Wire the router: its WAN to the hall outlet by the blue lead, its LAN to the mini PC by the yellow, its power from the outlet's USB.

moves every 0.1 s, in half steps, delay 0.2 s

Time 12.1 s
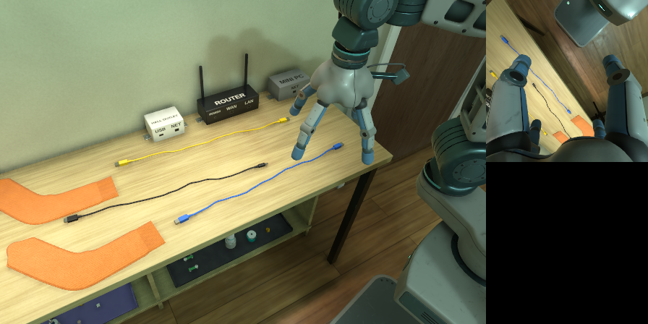C547 R549619380500600500425500434160t500407658i593500658m500593658r407500658e618563377

hold
B501500503
B505500510
B510500520
B515500530
B520501538
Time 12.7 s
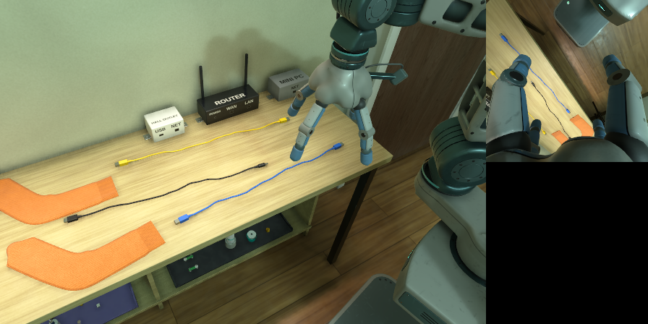C547 R547619379500600500426500433160t500407658i593500658m500593658r407500658e617563378

R499500499 B524501547
B528501553
B531502559
B534502566
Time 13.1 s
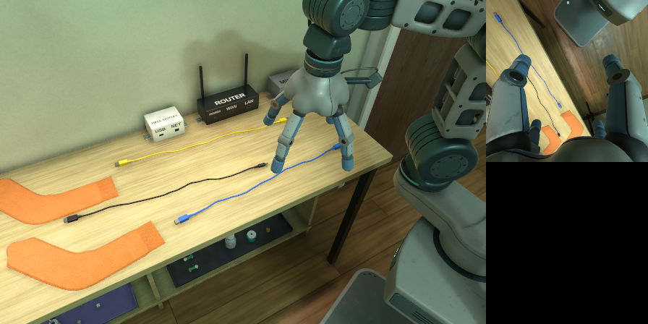C547 R534619372500600500435500424160t500407658i593500658m500593658r407500658e606563380

R499500499 B537502570
B539503573
B540503577
R500500497 B541503577
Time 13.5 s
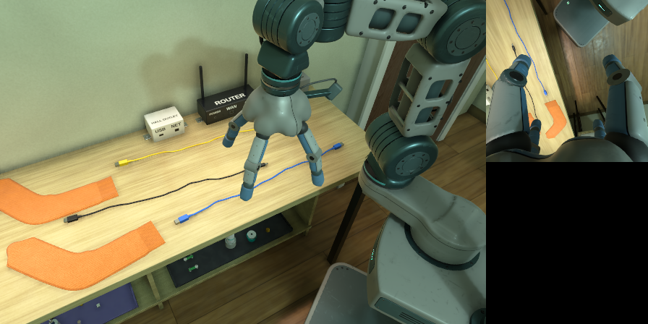C547 R514619356500600500455500410160t500407658i593500658m500593658r407500658e579563380

B541503577
B540503577
B539503574
B538503570
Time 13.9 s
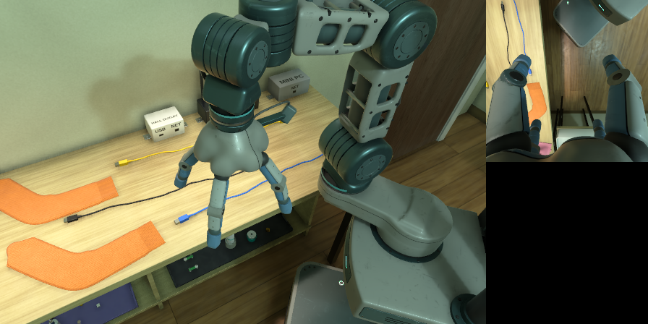C547 R497619334500600500479500402160t500407658i593500658m500593658r407500658e554563373

B535503566
B532502560
B529502553
R500500503 B525502547
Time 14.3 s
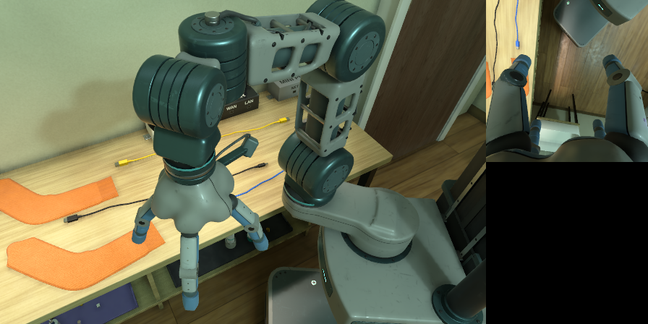C547 R488619312500600500500500400160t500407658i593500658m500593658r407500658e535563363

B521501540
B517501530
B512501522
B506501513
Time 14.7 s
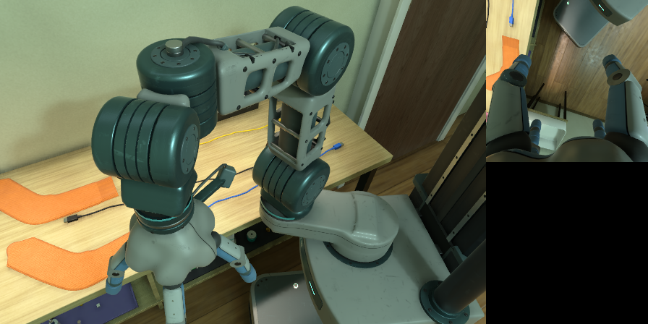C547 R484619299500600500512500401160t500407658i593500658m500593658r407500658e524563355

R501498501
hold
hold
hold
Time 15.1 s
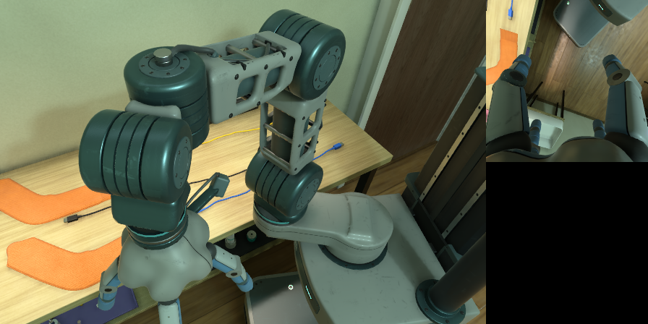C547 R483619297500600500514500401160t500407658i593500658m500593658r407500658e523563354

Rt500488494i500500498m500500498r500500498 B500500500
Rt500474484i486500504m500486504r514500504
Rt500470480i476500507m500476507r524500507
Rt500479484i476500506m500476506r524500506
